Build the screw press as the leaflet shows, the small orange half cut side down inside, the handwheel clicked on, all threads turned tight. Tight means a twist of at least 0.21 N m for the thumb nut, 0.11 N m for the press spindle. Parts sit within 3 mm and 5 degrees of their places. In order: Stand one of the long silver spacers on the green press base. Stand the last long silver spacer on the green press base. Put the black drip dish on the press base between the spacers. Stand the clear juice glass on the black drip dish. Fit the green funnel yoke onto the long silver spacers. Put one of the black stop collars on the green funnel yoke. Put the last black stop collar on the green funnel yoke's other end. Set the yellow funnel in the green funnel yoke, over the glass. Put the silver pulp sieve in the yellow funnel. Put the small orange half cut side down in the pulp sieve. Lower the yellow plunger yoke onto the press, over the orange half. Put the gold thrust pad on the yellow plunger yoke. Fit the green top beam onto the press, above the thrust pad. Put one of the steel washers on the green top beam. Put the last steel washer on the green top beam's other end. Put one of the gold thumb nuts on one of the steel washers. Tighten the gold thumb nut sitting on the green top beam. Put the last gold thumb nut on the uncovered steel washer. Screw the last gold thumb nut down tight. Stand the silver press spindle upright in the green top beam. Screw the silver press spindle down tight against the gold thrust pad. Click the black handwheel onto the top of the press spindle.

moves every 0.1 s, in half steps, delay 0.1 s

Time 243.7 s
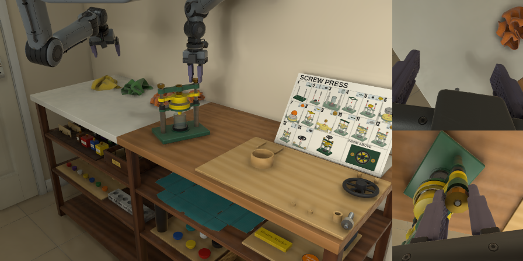C523 R501599622500600501587500451028e537500566 L400578668498583556600497507094e377550552

R500500500500606502500
R500500500500606502500
R500500500500608502500
R500500500500608502500
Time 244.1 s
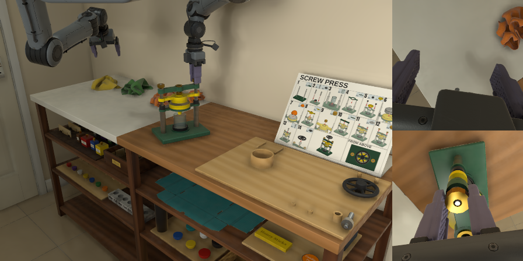C523 R501599622500600500524500403028e537505564 L400578668498583556600498507094e377550552

R500500500500608502500e500516492
R500500500500606502500
R500500500500606502500
R500500500500608500500
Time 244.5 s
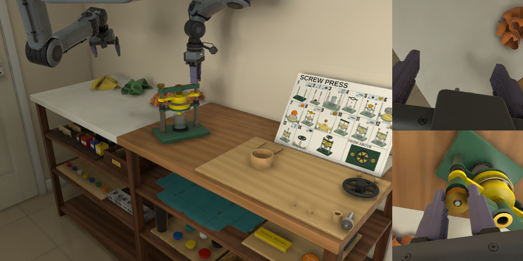C523 R501599622500600501445500416028e536509562 L400578668498583556600497507094e377550552

R500500500500608500500e496512494
R500500500500606502500e500504496
R500500500500606502500e500502498
R500500500500608502500e500504498
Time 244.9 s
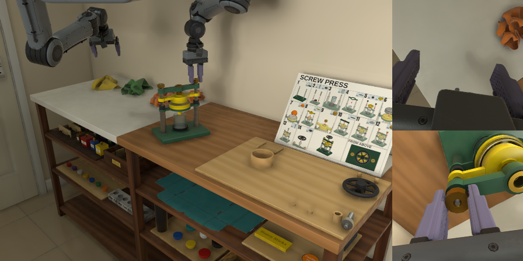C523 R501599622500600501402500483028e536511561 L400578668498583556600497507094e377550552

R500500500500600502510
R500500500500562502508
R500500500500522502500
hold
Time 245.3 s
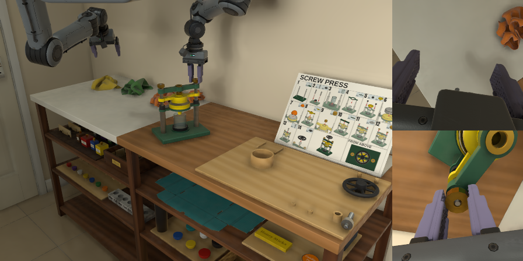C523 R501599622500600501408500540036e535513560 L400578668498583556600498507094e377550552

R500500500500492500500
R500500500500454500500
R498500500500414500500
R500500500500396500500
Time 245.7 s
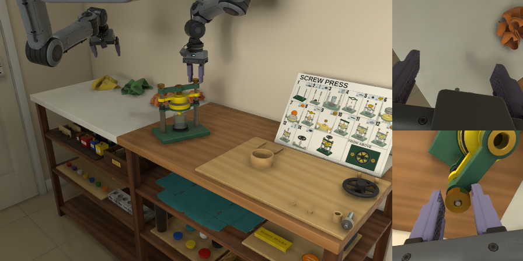C523 R501599622500600500402500518036e536511561 L400578668498583556600497507094e377550552

R500500500500392500500
R502500500500392500500e507474510
R500500500500392500500
R500500500502392500500
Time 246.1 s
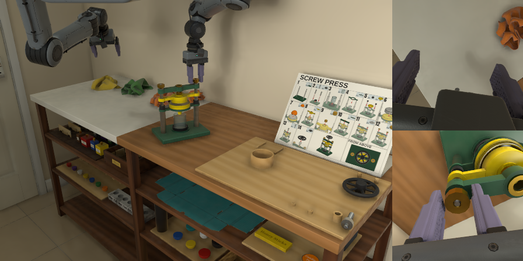C523 R501600622500600500420500440036e537506563 L400578668498583556600497507094e377550552

R498500498500392500500
R502498500500394498500
R500498502502392500500
R500500500500392500500e501472510
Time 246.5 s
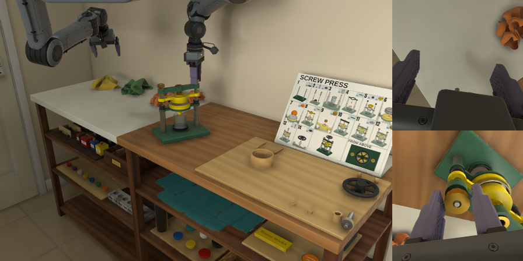C523 R501599622500600501490501401036e538502565 L400578668498583556600498507094e377550552

R500500500500394498500
R498500502500392500500
R500500500500392500500
R502500500502394500500
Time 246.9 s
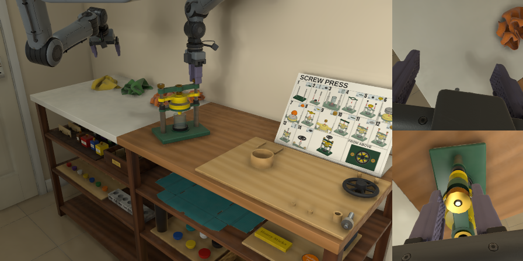C523 R501600622500600500566500425036e537496568 L400578668498583556600498507094e377550552

R500500500502394500500
R500500500500392500500e493466512
R498498500500392500500
R500498500500392498500
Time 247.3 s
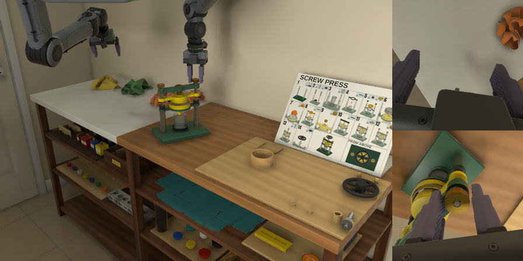C523 R501600622499600500600501497036e535489570 L400578668498583556600498507094e377550552

R502500500500394498500
R500500500500392500500
R500500500500392500500
R500500500502394500500e494480506
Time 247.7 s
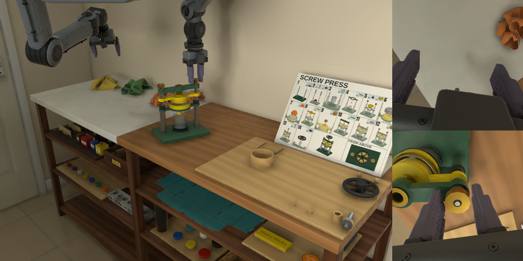C523 R501600622500600500570500571036e532483573 L400578668498583556600498507094e377550552

R500500500500394500500e498496502
R502500500500392500500e502504500
R498500500500392500500
R500500500500392500500
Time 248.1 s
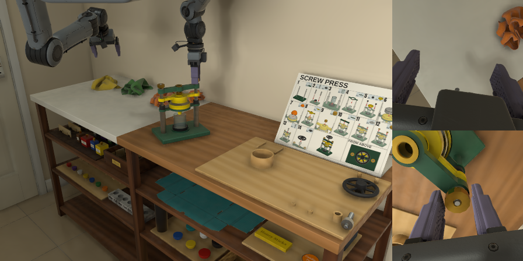C523 R501600622500600501496499600036e532482573 L400578668498583556600498507094e377550552

R500500500500400500464
R500500500500438500500
R500498500500478500500
hold
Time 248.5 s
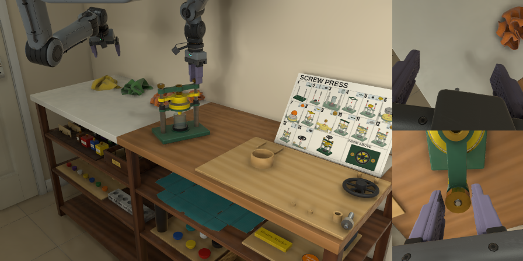C523 R501600622500600501441499581029e529478575 L400578668498583556600497507094e377550552

R500500500500500500500
hold
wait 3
R500500498500546500500
R500500498500592500500
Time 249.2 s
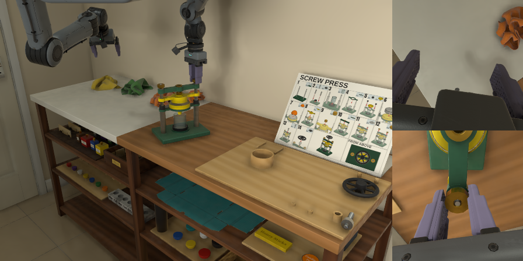C523 R501600622500600501444499583028e530479574 L400578668498583556600497507094e377550552

R500500500500606500500
R500500500500608502500
R500500500500608502500
R500500500500608502500
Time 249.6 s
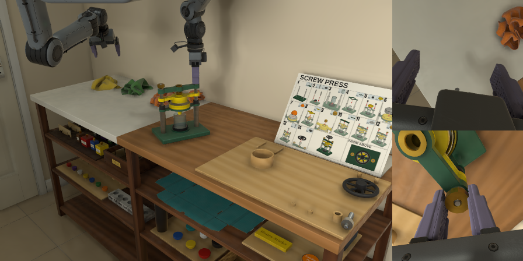C523 R501600622500600501522499598028e534485572 L400578668498583556600497507094e377550552

R500500500500608502500
R500500500500608502500
R500500500500608502500
R500500500498608502500
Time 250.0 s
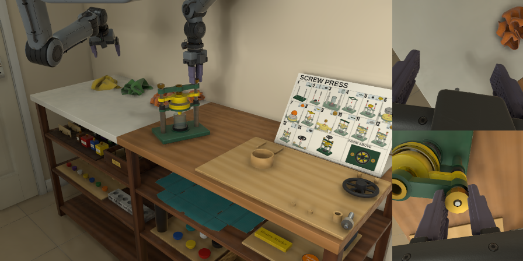C523 R501600622500600501586500550028e536492569 L400578668498583556600497507094e377550552

R500500500498608502500
R500500500500608502500
R500500500500606502500
R500500500500606502500
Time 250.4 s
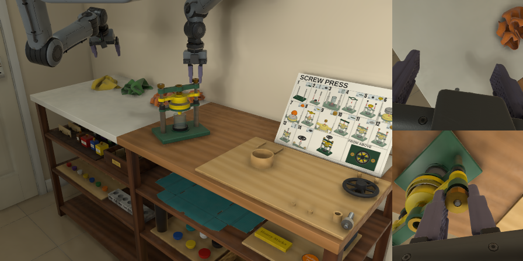C523 R501600622500600501596500471028e537498567 L400578668498583556600497507094e377550552

R500500500500608502500
R500500500500608502500
R502500500500608502500
R502500500500608502500
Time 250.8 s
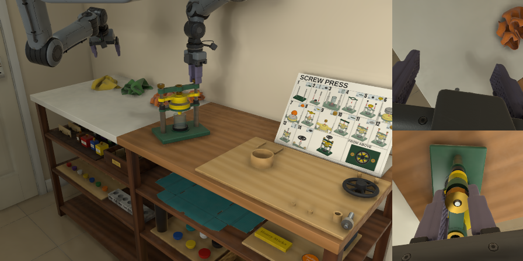C523 R501600622500600500544500410028e537504564 L400578668498583556600498507094e377550552

R502500500500608500500
R502500500500608500500
R502500500500608500500
R502500500500606500500
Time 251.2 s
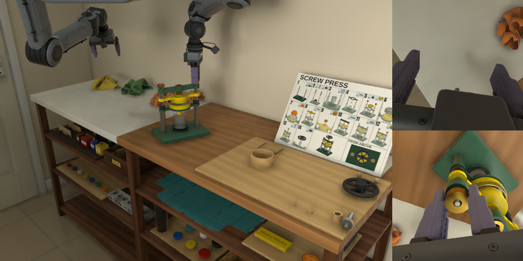C523 R501600622500600501464501407028e536509562 L400578668498583556600498507094e377550552

R502500500500606502500e498514492
R502500498500608502500
R500500498500608500500e496510496
R500500498498608502500
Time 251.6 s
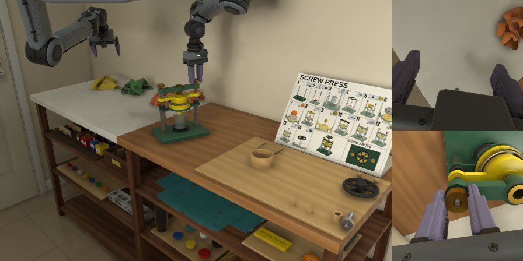C523 R501600622500600501407500463028e535512560 L400578668498583556600498507094e377550552

R500500498498608502500e498502500
R500500498500600502510
R500500498500562502508e502500500
hold
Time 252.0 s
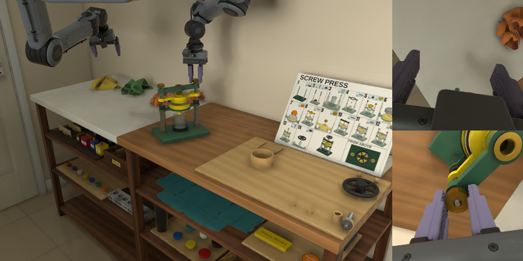C523 R501600622500600501407500536028e535513560 L400578668498583556600498507094e377550552

R500500498500502500500
R498500500500492500500
R498500502500456500500
R500500502500418500500
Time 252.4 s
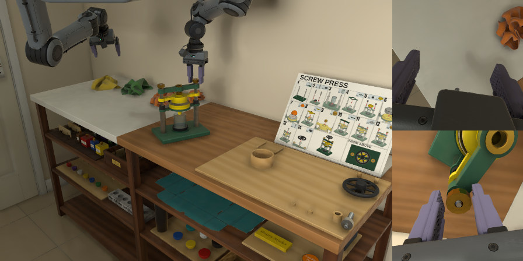C523 R501600622500600501406500534036e535512560 L400578668498583556600498507094e377550552

R500500500500400500500
R500498500500398500500
R500498500500398500500
R500500500500398500500
